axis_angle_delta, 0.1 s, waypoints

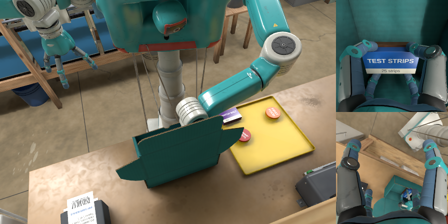R 297 -294 278, 0 0 -100, 0 100 0, 126, tips 0 -73 123, 72 0 123, 0 72 123, -72 0 123. L 476 64 35, 0 0 -100, -47 -88 0, 70, tips 0 42 123, 42 0 123, 0 -41 123, -42 0 123. Base. Camera 838 28 753, -59 -4 -80, 2 100 -7

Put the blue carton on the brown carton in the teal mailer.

right position: 0.0 0.0 0.0
left position: 0.0 0.0 0.0; rotation: -0.66 0.74 -0.14 0.4; gripper: 8.1; thumb: 0.0 0.6 0.0; index: 0.6 0.0 0.0; middle: 0.0 -0.6 0.0; ring: -0.6 0.0 0.0
base: 0.0 0.0 0.1
